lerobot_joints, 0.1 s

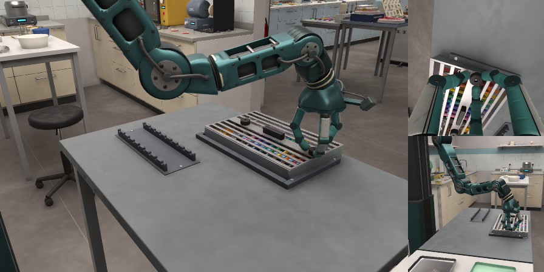R joints 24 25 79 10 -65 166, 549 -193 56, 0 0 -100, -98 19 0, 26, tips 0 -22 152, 18 11 152, -18 11 152. Torso joints 819. Base. Camera -57 -603 402, 53 74 -42, 81 -59 -2
{"j1.pos": 24.2, "j2.pos": 24.7, "j3.pos": 79.1, "j4.pos": 9.6, "j5.pos": -64.6, "j6.pos": 165.6, "grip.pos": 18, "thumb_x.pos": 0.0, "thumb_y.pos": -22.0, "thumb_z.pos": 152.0, "index_x.pos": 18.3, "index_y.pos": 10.6, "index_z.pos": 151.8, "middle_x.pos": -18.3, "middle_y.pos": 10.6, "middle_z.pos": 151.7, "t1.pos": 818.6, "forward.pos": 0.0, "left.pos": 0.0, "turn_left.pos": 0.0}

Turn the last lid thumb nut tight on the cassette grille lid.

{"j1.pos": 24.4, "j2.pos": 24.8, "j3.pos": 78.9, "j4.pos": 10.2, "j5.pos": -64.7, "j6.pos": 164.6, "grip.pos": 18, "thumb_x.pos": 0.0, "thumb_y.pos": -22.1, "thumb_z.pos": 152.1, "index_x.pos": 18.0, "index_y.pos": 10.8, "index_z.pos": 151.6, "middle_x.pos": -18.3, "middle_y.pos": 11.0, "middle_z.pos": 151.7, "t1.pos": 818.6, "forward.pos": 0.0, "left.pos": 0.0, "turn_left.pos": 0.0}
